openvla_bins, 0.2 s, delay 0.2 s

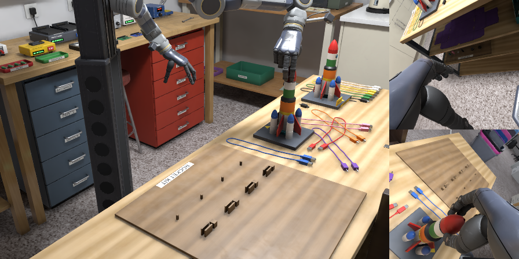R 302 -171 1237, 1 89 45, -39 42 -82, 29, tips 14 24 124, 24 68 126, 6 67 125, -10 42 56, -22 42 51. L -67 -208 1677, 1 89 45, -99 -6 13, 96, tips 15 12 123, 21 -106 124, 4 -106 125, -13 -107 122, -28 -104 102. Base. Camera 1428, -1 -89 -45

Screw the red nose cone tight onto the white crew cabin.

128 128 129 127 78 102 98 128 125 128 128 131 128 128 131 128 128 128 128 128 128 128 128 128 128 128 128 128 255 128 128 128 128 128 128 128 128 128 128 128 128 128 128 128 128 128 128
